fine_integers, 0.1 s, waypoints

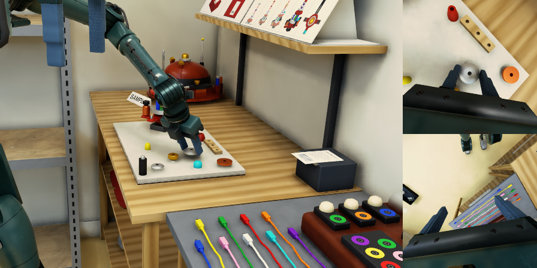R 381 -169 1176, 0 0 -100, 0 100 0, 110. L 401 488 804, 22 45 -86, 90 -44 0, 45. Base. Camera 659 -739 1273, -18 93 -32, 98 20 4
38121,-16867,117606,-7,-31411,-3,11000,40082,48750,80420,-23661,-14801,-6379,4527,0,0,0

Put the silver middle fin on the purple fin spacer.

38102,-16876,117614,-6,-31414,-4,11000,38547,50681,83738,-23656,-14902,-6300,3609,28,-42,-1
